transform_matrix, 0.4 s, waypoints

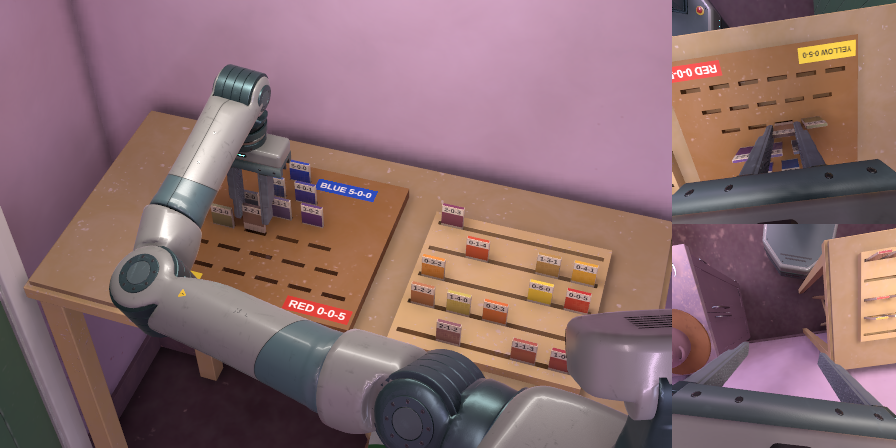R 681 -21 241, 0 0 -100, 0 100 0, 128. L 370 772 83, 0 3 -100, -29 96 3, 37. Base. Camera -500 -86 1316, 54 43 -72, 59 -81 -3
right matrix: -1.000 0.000 -0.002 0.681 0.000 1.000 -0.002 -0.021 0.002 -0.002 -1.000 0.241; gripper: 0.128
left matrix: -0.957 -0.290 -0.004 0.370 -0.290 0.957 0.028 0.772 -0.004 0.028 -1.000 0.083; gripper: 0.037
base: 0.000 0.000 0.000

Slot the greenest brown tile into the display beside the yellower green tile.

right matrix: -1.000 0.000 -0.002 0.681 0.000 1.000 -0.001 -0.020 0.002 -0.001 -1.000 0.241
left matrix: -0.956 -0.292 -0.004 0.370 -0.292 0.956 0.040 0.771 -0.007 0.039 -0.999 0.072; gripper: 0.028
